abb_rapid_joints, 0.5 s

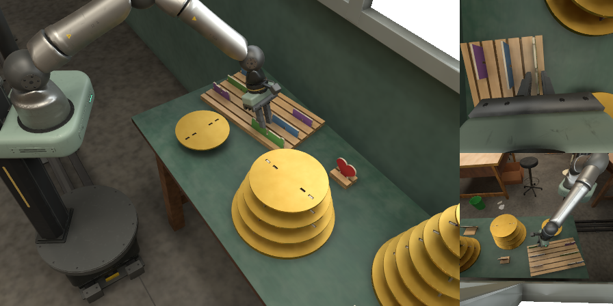R joints -27 61 -33 77 18 38 46, 713 26 82, 23 -25 -94, -74 -67 0, 20. Torso joints 493. Base. Camera 563 -940 1054, 2 65 -76, 100 -3 0
MoveAbsJ [-26.7,60.5,-32.8,76.5,18.4,37.9,45.8], vmax, fine, tool0;
g_MoveTo 19.5;
Set_torso [493.0];
Set_base [0.0,0.0,0.0];

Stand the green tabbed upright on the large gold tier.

MoveAbsJ [-26.1,63.9,-31.7,75.9,19.1,35.1,46.3], vmax, fine, tool0;
